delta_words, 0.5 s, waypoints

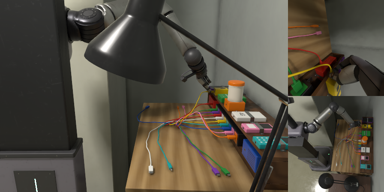R 296 278 1056, 57 81 -13, 6 12 99, 0, tips 14 34 104, 14 49 106, 6 38 52, -8 36 46. Base. Camera 392, 0 28 96, 100 1 0

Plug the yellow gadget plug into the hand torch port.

R right 4 near 3 tipaway 7 tipright 1t503533479i508465477m500500501r500500500 B500500500
